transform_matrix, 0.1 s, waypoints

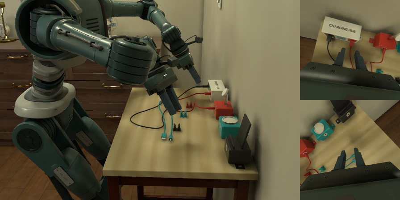R 389 -176 107, 45 -23 -86, -49 -87 -2, 26. L 491 161 91, 52 -2 -86, -3 -100 1, 30. Base. Camera 359 -1059 496, -5 92 -38, 100 4 -2
right matrix: 0.751 -0.487 0.447 0.389 -0.429 -0.873 -0.230 -0.176 0.502 -0.019 -0.864 0.107; gripper: 0.026
left matrix: 0.856 -0.029 0.516 0.491 -0.020 -1.000 -0.024 0.161 0.516 0.010 -0.856 0.091; gripper: 0.030
base: 0.000 0.000 0.000

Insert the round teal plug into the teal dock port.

right matrix: 0.646 -0.664 0.376 0.388 -0.588 -0.747 -0.310 -0.176 0.487 -0.021 -0.873 0.096
left matrix: 0.855 -0.032 0.517 0.432 -0.021 -0.999 -0.027 0.187 0.517 0.012 -0.856 0.117
base: 0.000 0.000 -0.001
